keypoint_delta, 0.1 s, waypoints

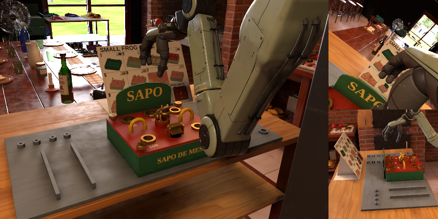R -28 249 941, -16 97 17, -55 -23 80, 63, tips 19 15 149, 31 97 150, 8 97 150, -14 48 80. Base. Camera 522, 1 39 92, 100 -3 0

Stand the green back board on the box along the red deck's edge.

R531507448489504512468483509t500496500i500504500m500504500r500500500 B500500500
